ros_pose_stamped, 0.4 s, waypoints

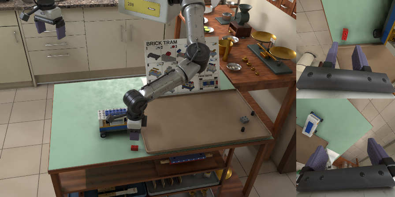R 593 -139 437, 0 0 -100, 0 -100 0, 94. L 626 276 95, -1 0 -100, -91 -42 1, 35. Base. Camera 1385 711 958, -71 -36 -61, -47 88 4
right_pose: {position: {x: 0.5933, y: -0.1390, z: 0.4373}, orientation: {x: 1.000, y: 0.000, z: 0.000, w: 0.000}}
right_gripper: {position: 0.0940}
left_pose: {position: {x: 0.6257, y: 0.2756, z: 0.0951}, orientation: {x: 0.843, y: -0.538, z: -0.002, w: 0.002}}
left_gripper: {position: 0.0354}
base: {forward: 0.0000, left: 0.0000, turn_left: 0.000}

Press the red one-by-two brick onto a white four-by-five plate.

right_pose: {position: {x: 0.5931, y: -0.1395, z: 0.4371}, orientation: {x: 1.000, y: 0.000, z: 0.000, w: 0.000}}
left_pose: {position: {x: 0.6264, y: 0.2770, z: 0.0675}, orientation: {x: 0.841, y: -0.540, z: -0.002, w: -0.001}}
